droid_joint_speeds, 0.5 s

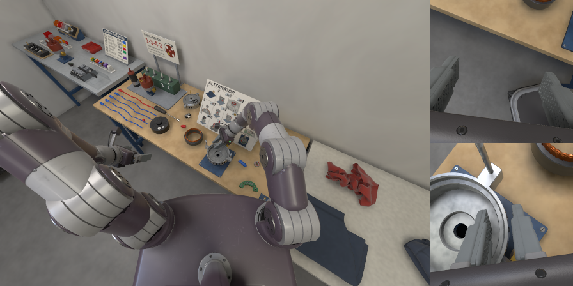R joints -6 63 25 63 53 48 41, 495 -6 79, -13 58 -80, 98 22 0, 26. L joints 49 8 28 128 85 32 30, 341 333 259, 52 -20 -83, -36 -93 1, 94. Torso joints 829. Base. Head 0 58. Camera 12 1 870, 53 0 -85, 0 -100 0

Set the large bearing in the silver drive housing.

[0.00, -0.29, 0.07, 0.23, 0.10, -0.09, 0.08, 0.67, 0.00, 0.00, 0.00, 0.00, 0.00, 0.00, 0.00, 0.00, 0.000, 0.000, 0.000, 0.000, 0.00, 0.00]
